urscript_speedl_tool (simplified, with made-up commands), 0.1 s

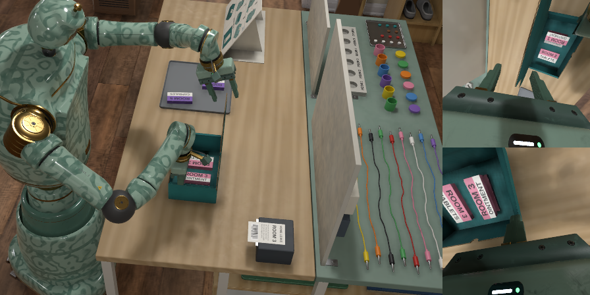R -46 1384 1178, 1 100 0, -9 0 -100, 0. L 83 1131 1320, 35 94 -4, -93 35 8, 60. Base. Camera 1476, 4 72 69, 100 -6 0

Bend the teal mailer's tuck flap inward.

right: speedl(in_tool([0.000, 0.000, 0.000, 0.00, 0.00, 0.00]), a=5)
right: rq_move(255)
left: speedl(in_tool([0.009, 0.045, 0.143, 0.03, -0.01, 0.06]), a=5)
left: rq_move(116)
set_base([0.000, 0.000, 0.00])
